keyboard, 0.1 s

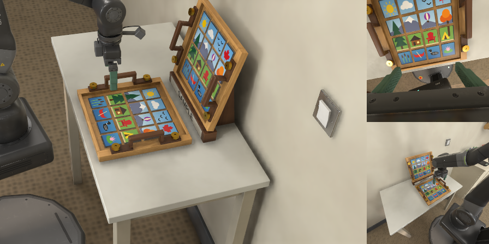R -140 991 1288, 1 100 -1, 23 -1 -97, 110. Base. Camera 2019, 5 67 74, 100 -8 0

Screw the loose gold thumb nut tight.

> a2 f4 w1 q2
